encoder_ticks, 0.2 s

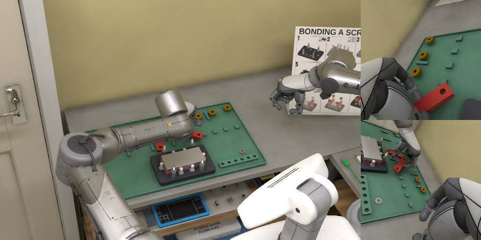R joints 95 89 -91 117 106 -43 -2, 612 -326 997, 0 0 -100, 71 71 0, 11, tips 16 31 122, 18 70 124, 7 47 80, -11 43 71. L joints 86 36 -86 93 64 -47 47, 718 -45 879, 0 0 -100, -76 65 0, 8, tips 17 -34 122, 18 -69 123, 7 -47 70, -11 -45 61. Torso joints 627. Base. Camera -351 408 2049, 67 -27 -69, -33 -94 5
3124,3065,1010,3374,3255,1560,2026,11,16,31,122,18,70,124,7,47,80,-11,43,71,3024,2454,1064,3105,2773,1517,2583,8,17,-34,122,18,-69,123,7,-47,70,-11,-45,61,627,0,0,2048

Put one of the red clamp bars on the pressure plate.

3126,3066,1011,3374,3257,1557,2026,11,16,32,122,18,70,124,6,47,80,-11,43,71,3062,2482,1079,3127,2844,1507,2527,0,18,-44,119,20,-58,119,7,-48,69,-11,-46,60,625,0,0,2048
